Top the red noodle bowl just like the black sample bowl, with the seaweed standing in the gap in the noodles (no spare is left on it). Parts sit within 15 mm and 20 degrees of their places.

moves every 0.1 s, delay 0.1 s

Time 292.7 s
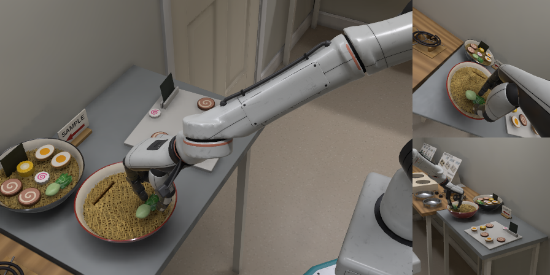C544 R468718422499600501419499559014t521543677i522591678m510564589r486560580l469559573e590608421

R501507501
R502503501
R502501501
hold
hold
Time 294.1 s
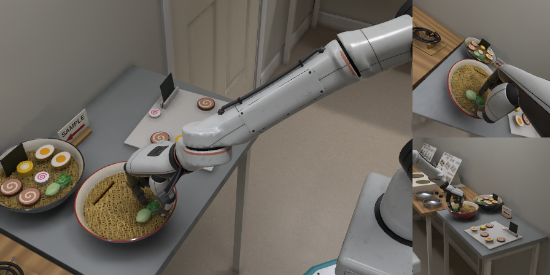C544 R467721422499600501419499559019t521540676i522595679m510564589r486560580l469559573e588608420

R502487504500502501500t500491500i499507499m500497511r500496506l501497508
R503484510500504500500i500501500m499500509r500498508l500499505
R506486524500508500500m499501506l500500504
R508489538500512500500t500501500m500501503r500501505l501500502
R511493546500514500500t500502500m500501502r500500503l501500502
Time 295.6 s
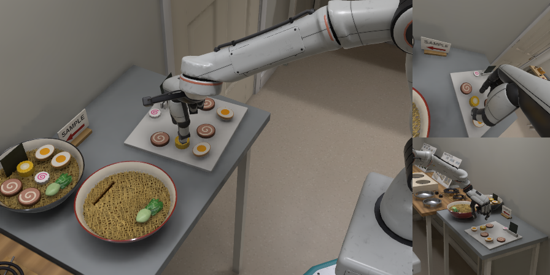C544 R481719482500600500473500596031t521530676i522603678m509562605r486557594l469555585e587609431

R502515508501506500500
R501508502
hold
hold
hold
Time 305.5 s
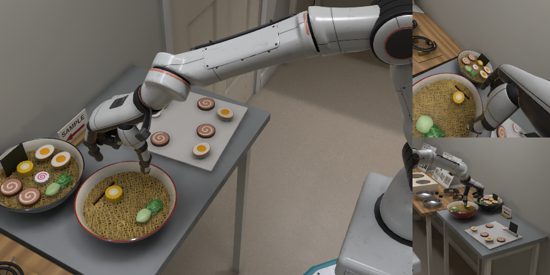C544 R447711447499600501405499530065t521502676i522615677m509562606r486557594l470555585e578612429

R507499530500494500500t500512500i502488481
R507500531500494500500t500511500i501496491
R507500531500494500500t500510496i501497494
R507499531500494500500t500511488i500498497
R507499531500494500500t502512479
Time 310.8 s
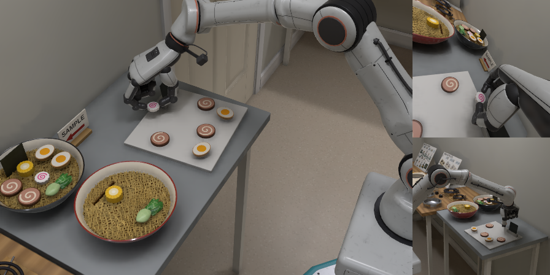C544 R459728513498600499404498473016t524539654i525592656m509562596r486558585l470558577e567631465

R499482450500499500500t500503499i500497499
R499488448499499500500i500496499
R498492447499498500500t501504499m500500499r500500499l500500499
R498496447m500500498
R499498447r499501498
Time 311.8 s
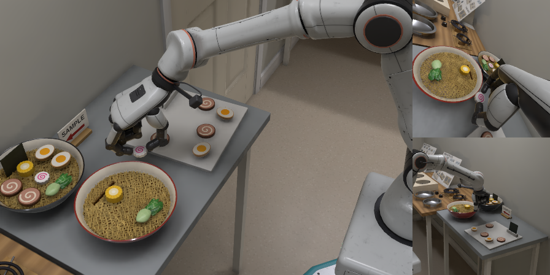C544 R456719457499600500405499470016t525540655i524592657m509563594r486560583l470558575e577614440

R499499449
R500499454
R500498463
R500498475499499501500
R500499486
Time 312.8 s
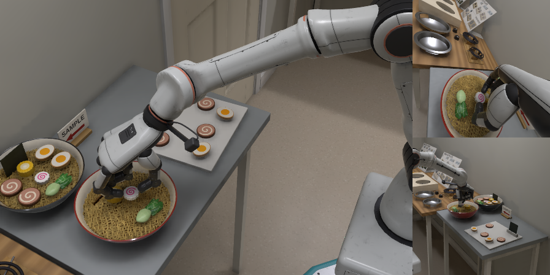C544 R455719428499600500405499467016t524539655i525592657m509563594r486560583l469558576e579612430

R502506500
R501511501500501500500
R501513501
R502512500
R502510500
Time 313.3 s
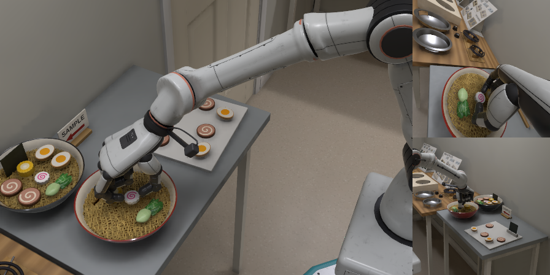C544 R455723428499600500405499468016t524539655i525592657m509563595r486559585l470557577e577613431

R501507500
R501503501
hold
hold
R501499500
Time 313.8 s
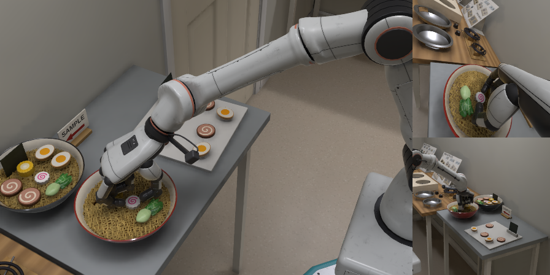C544 R455727428499600500405499468016t524539655i525592657m509563595r486559585l470557577e576614431

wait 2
R502498500t500501500i500499500
Rt501500500i500499500l500500501
Rt500499500i500501500l500500501
Rt500498500i500502500l501500500
R501498501t499498500i500503500l500500499
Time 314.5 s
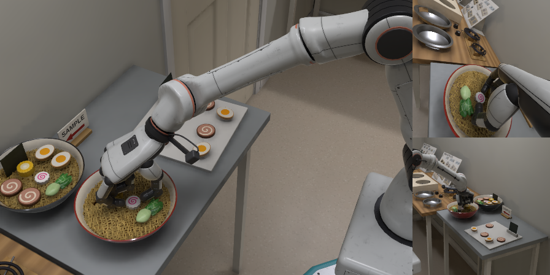C544 R455727428499600500405499468018t525538655i525593657m509563595r486559585l469557578e576614431

Rt499497500
Rt499499500i499503500m500500503r500500503l500500502
Ri499502499m500499506r500498504
R501497500t500498499i499504499m500499507r500498505l500501504
R501494500t499494503i499507503m500500506r500499504l501500502
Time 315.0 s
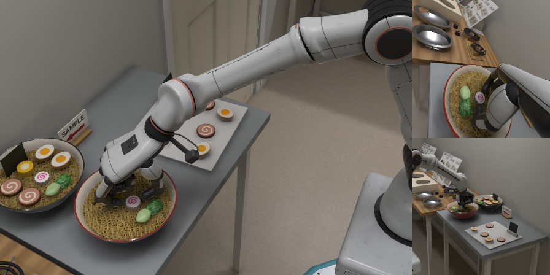C544 R455727428499600500405499468022t524536655i524597656m509562600r486557588l469557579e576614431

R503489502500501500500t499494504i499506504r500500503l501500502
R505485506m500500502r500500503l501500502
R511484516500503500500l500499502
R518487530500506500500
R524491540500507500500l501499501
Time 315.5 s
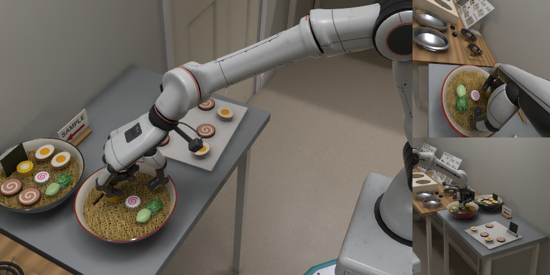C544 R458720433499600500404499472032t523530659i523604660m509562605r486557593l469556583e580612431

R526495545500507500500l501499501
R528497547500508499500
R528498548500508499500
R528499547500508499500
R529500547501508499500
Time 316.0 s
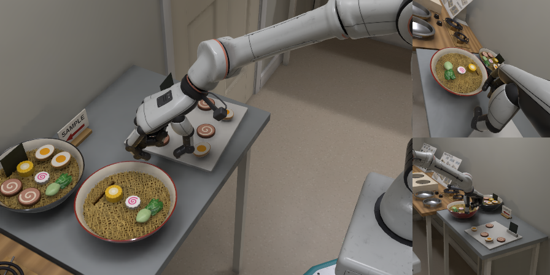C544 R472718458498600499401498487032t523530659i523604660m509562605r486556594l470555584e591608434

R528500548501508499500
R529500548501508499500
R529503548501508499500
R528506548501508499500
R526511544501508499500
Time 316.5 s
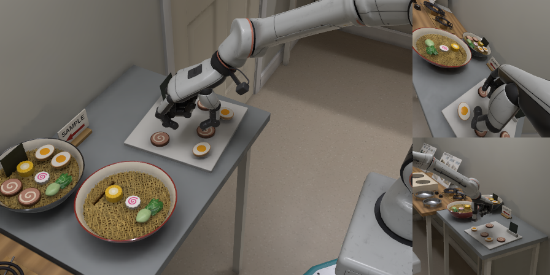C544 R488719484498600499400498502032t523530659i523604660m509562605r486556594l470555584e598606437

R522518538501508499500
R516521526501506499500
R509520513501504499500
R504514505
hold
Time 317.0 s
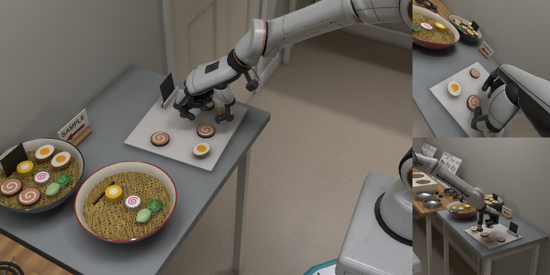C544 R496728498499600499401499513032t523530659i523604660m509562605r486556594l470555584e597608442

hold
hold
hold
hold
R500500499
hold
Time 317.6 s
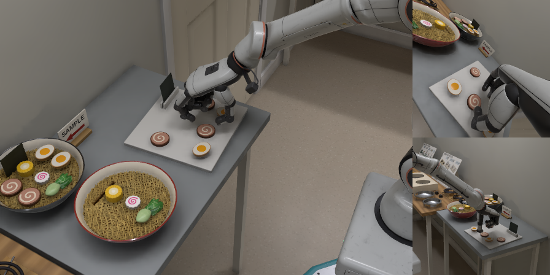C544 R496729498499600500401499513032t523530659i523604660m509562605r486556594l470555584e596608443

hold
R501499499
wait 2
R501503500
R502508500
R502513500500500499500
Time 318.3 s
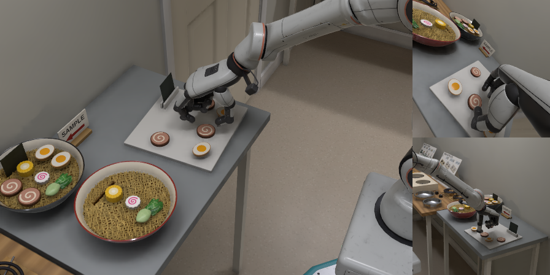C544 R496730498499600500401499513032t523530659i523604660m509562605r486556594l470555584e596608443

R501514500
R500513500
R501511499
R501506500
R501502500
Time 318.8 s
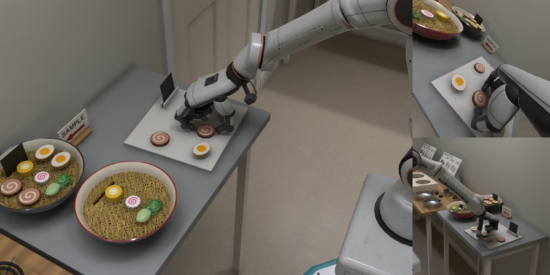C544 R496737498500600500401500513032t523530659i523603660m509562605r486556594l470555584e592609446

hold
hold
R501503500t500503496i500497496
R501504500t501505496i501495496
Ri501495498
R501501499t500500502i500499501
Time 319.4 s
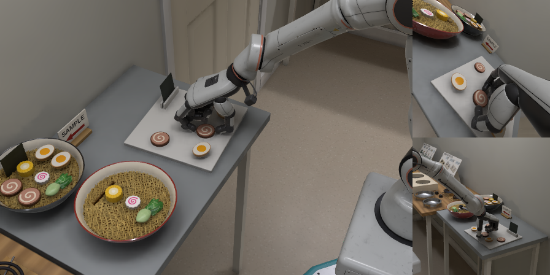C544 R497738498500600500401500513028t523532655i523601657m509562605r486556594l470555584e592610446

Rt499501502i500498501m500500496r500501497l501501497
Rr500500496l501501496
Rt500503500i500498499m500500495r500500496
Rm500500495r500500496l500500497
R501502500r500500496l500501497
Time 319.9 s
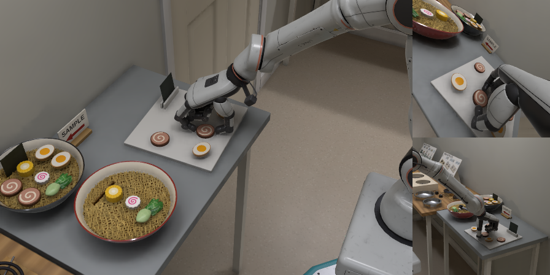C544 R496738498500600500401500513028t523532657i523601657m509562601r486557590l470556581e592610446

Rm500500496r500501496l500501497
hold
hold
R501498500m500501499r499502498l500500499
R501494500
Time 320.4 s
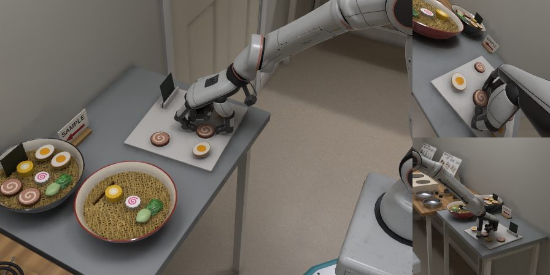C544 R497738498500600500401500513028t523532656i523601657m509562595r486557585l469557577e592610446

R500486499499501501500
R499478497500503501500t500502499
R494470491500506500500
R489467483500508500500
R484471477500509500500
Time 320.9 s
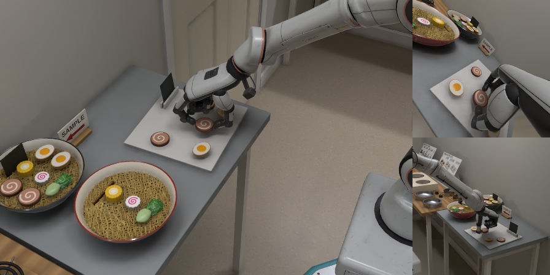C544 R495730496499600500402499518029t523532657i523601657m509563594r485559584l469558576e596608442

R481480473500508500500
R479485471500508500500
R479489470500508500500
R480492470500508500500
R479495470500508501500
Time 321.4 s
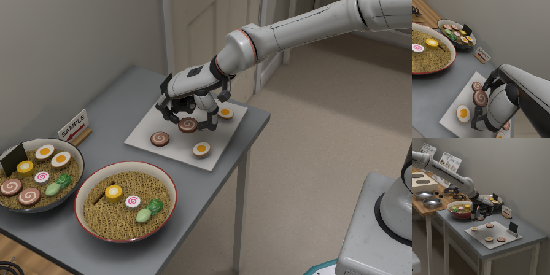C544 R485719482500600500406500534029t523532656i523601657m509563594r485559584l469558576e599606434

R479496470500508501500
R479498470500508501500
R477499467500509500500
R472499461499510500500
R470499458499511501500
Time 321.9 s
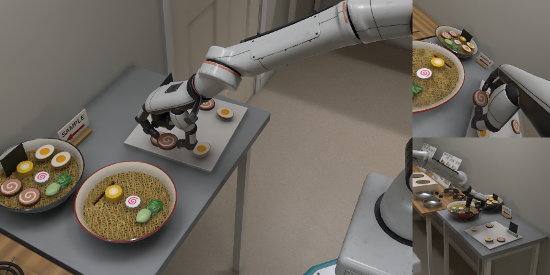C544 R472718465500600501412500548029t523532656i523601657m509563594r485559584l469558576e594607431

R471499458500511501500
R471499458500511501500
R470499458500511501500
R470499458500511500500
R471499458500511500500
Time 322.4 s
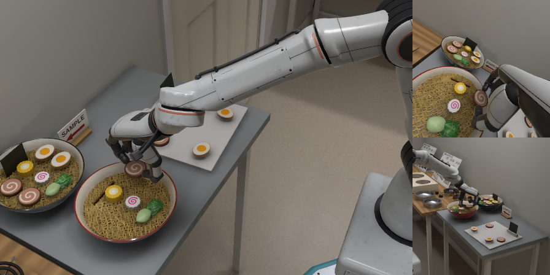C544 R455718442499600501425499566029t523532656i523601657m509563594r485559584l469558576e579612425

R473499460500510501500
R475499464500509501500
R481499472499507500500
R487499482499505500500
R494499491
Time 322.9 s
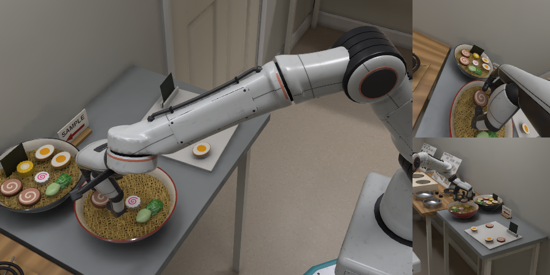C544 R440718422500600501439499579029t523532656i523601657m509563594r485559584l469558576e562623415

R499499497
R501499500500500501500
hold
hold
R502502501
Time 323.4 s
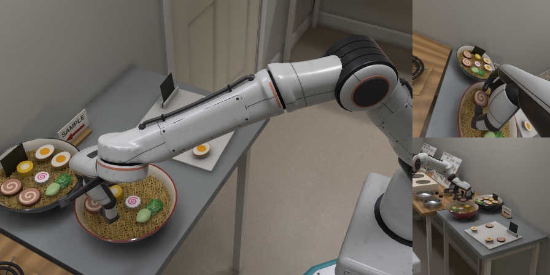C544 R438718419499600501441499581029t523532656i523601657m509563594r485559584l469558576e560625414

R504507500500501500500
R504511500
R503514499
R503513500
R502510500
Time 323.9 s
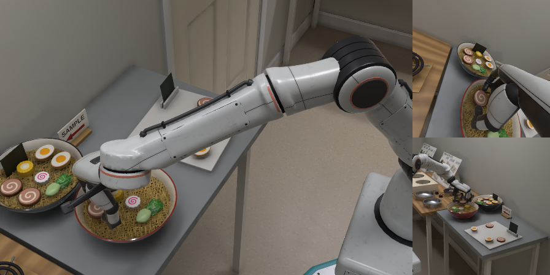C544 R439723419499600501442499581029t523532656i523601657m509563594r485559584l469558576e560625413

R501506500
R501503500
R502501501
R502499501
hold
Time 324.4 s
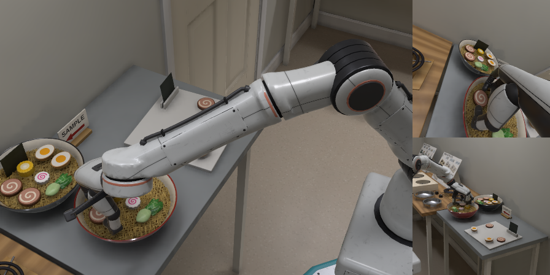C544 R439727419499600501442499581029t523532656i523601657m509563594r485559584l469558576e559626413

R501498500500501500500
hold
Rt501503499
R501498501t500501500i500499500
R501496501t500500501i500500501
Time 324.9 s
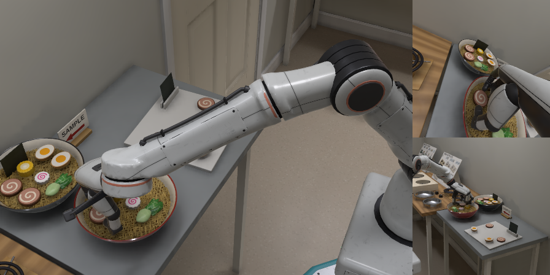C544 R439727419500600501442499582029t523532656i523601657m509563594r485559584l469558576e559626413

Rt499499501i500501502
R501497500
Rt500499501i500501501m500500502r500500502l500500501
Rm500499506r500498504l500500502
Rt500499501m500499508r501497505
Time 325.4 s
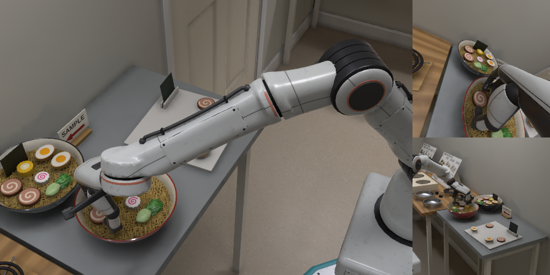C544 R439726419499600501442499582030t522531658i523602659m509563595r486559584l469558576e559626413

Rm500500507r500498505l501500502
R502498501m500500504r500500503l501500502
Rm500500503r500500503l500500502
R502498501r500500503l500500502
R502499501r500501502l500500502
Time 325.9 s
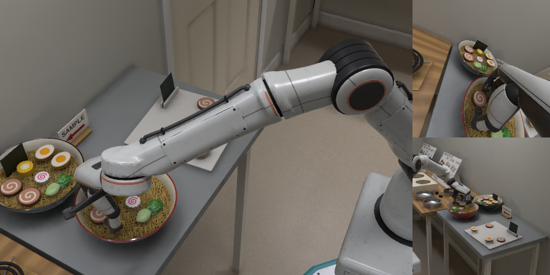C544 R439726419499600501442499582031t522530659i523603659m509562604r486556591l469557580e559626413

Rr500501502l500500502
hold
R501498501l501499501
R501495501l501499501
R502492501
R503487504500501500500l501499501
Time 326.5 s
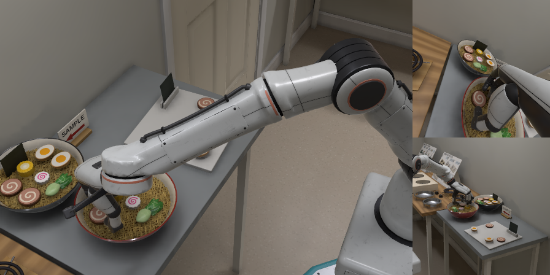C544 R439725419500600501442499582031t522530659i523603659m509562605r486557594l469557583e559626413

R505484511500504500500
R510485524499507500500l500499501
R514489537499510500500
R517493545500512500500
R518495547500513500500
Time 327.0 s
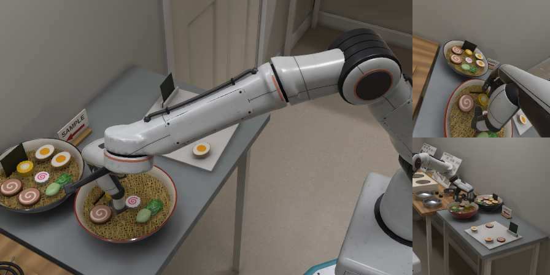C544 R443719429499600500451499587031t522530659i523603659m509562605r486557594l470555584e562622417

R519498548500513499500
R519498549501513499500
R519499548501513500500
R520499549501514500500
R520500550501513499500
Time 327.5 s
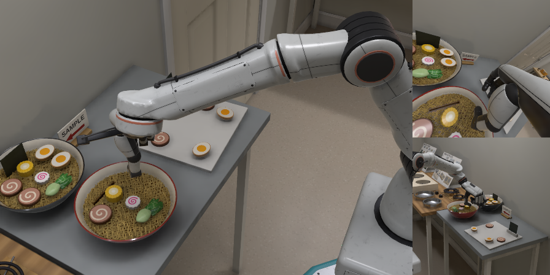C544 R453717455499600500474500596031t522530659i523603659m509562605r486557594l469555584e566620425

R518501549501513499500
R518505548501514500500
R517510545501513500500
R516518539501512499500
R512522529501510499500
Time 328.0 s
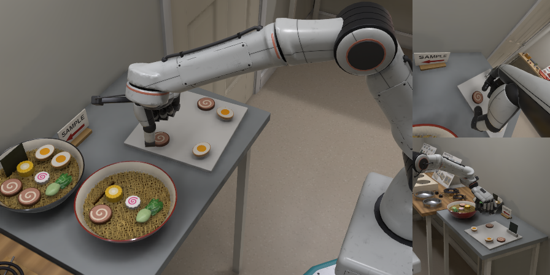C544 R463720482500600500499500600031t522530659i523603659m509562605r486557594l469555584e565620433

R507520516501507500500
R503515507501505500500
R501507501
hold
hold
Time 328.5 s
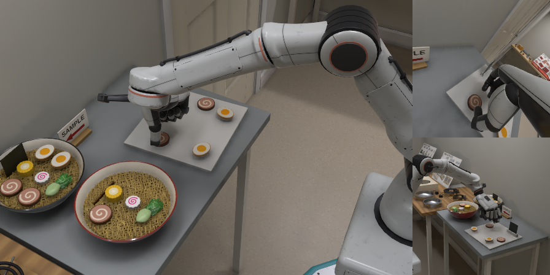C544 R466729490501600501512499599031t522530659i523603659m509562605r486557594l469555584e561624437

hold
R502504500
R502508499499500500500
R502512499
R501513500
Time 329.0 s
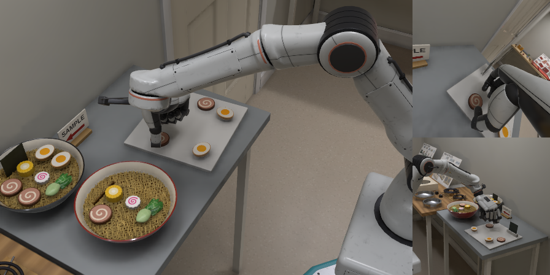C544 R467731490501600501511499599031t522530659i523603659m509562605r486557594l469555584e560625437

R501513500500499501500
R501511500
R502507500
hold
hold
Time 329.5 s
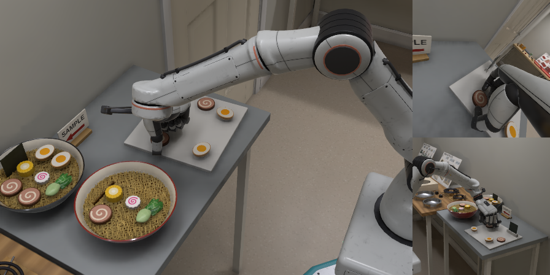C544 R467738490500600500510500599031t522530658i523603659m509562605r486557594l469555584e559626437

R501500501t500499500
R501501501t501505496i500495497
R501503500i501495497
R501503500
Rt500500501i500500501m500500499r500500499
R501501500t500501502i500499501m500500496r500500496l501501497
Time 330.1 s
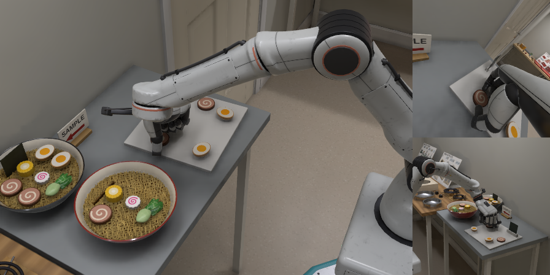C544 R467739490500600501511499599027t523532655i523600657m509562605r486557594l469555584e558626437

Rm500499495l501501496
Rt501503498i501497498m500500495r500500496
Rm500500495r500500496l500501497
Rm500500496r500500496l500501497
Rm500501496r500501496l500501497
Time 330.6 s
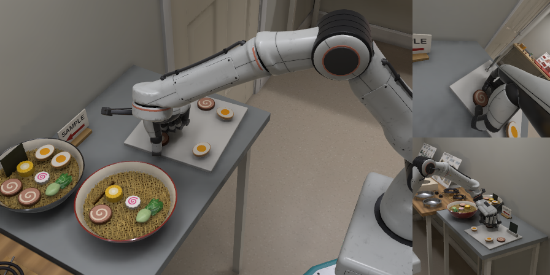C544 R467739490500600500511500599027t523532655i524600656m509562599r486557589l470556580e558627437

hold
hold
R501497500i500498500m500500499r499502498l501500499
R501493500
R501486499500498500500
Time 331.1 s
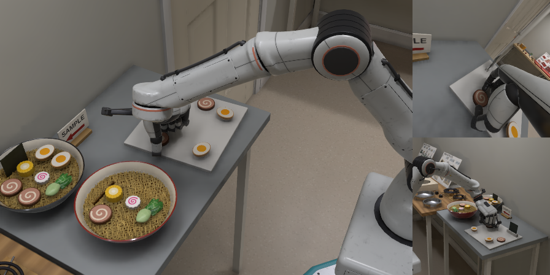C544 R467739490500600501511499599028t523532655i524600656m509563595r486558585l470558577e558626437

R501479497500494500500t500504499i500496499
R500471490500487500500
R498467481500481500500
R495470470500477500500
R493477461500475500500
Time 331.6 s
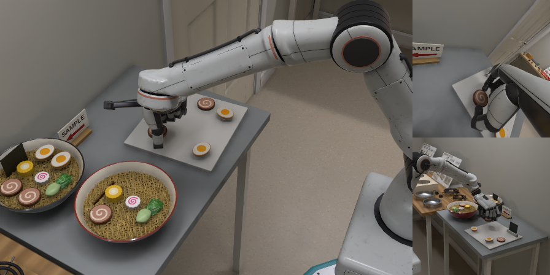C544 R466727485500600501492499600028t523532654i523600656m509562594r486559584l470558576e567620434

R492483454500474500500
R493489452499474500500
R492493452499474500500
R492496452499475501500
R492498451499475501500
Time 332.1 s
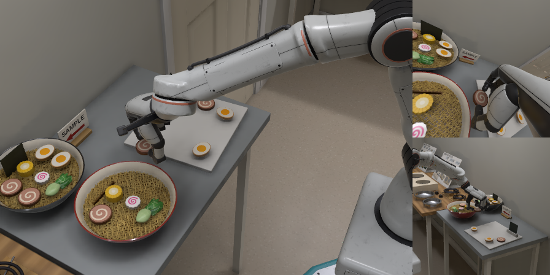C544 R461719461501600501445499584028t523532654i523600656m509562594r486559584l470558576e578613428

R492498451499474501500
R492499452499474501500
R492499451498474501500
R492499453498475500500
R492499453498475500500
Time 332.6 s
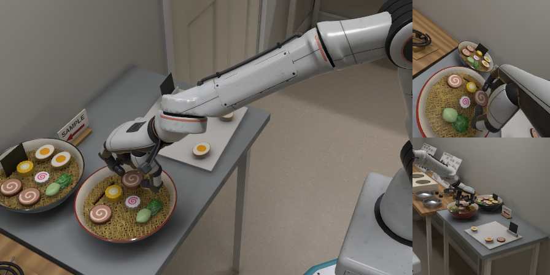C544 R455718434500600502412499548028t523532654i523600656m509562594r486559584l470558576e582611424

R492499456498476501500
R493499462498480501500
R495499471498485501500
R498499483498490501500
R500499493
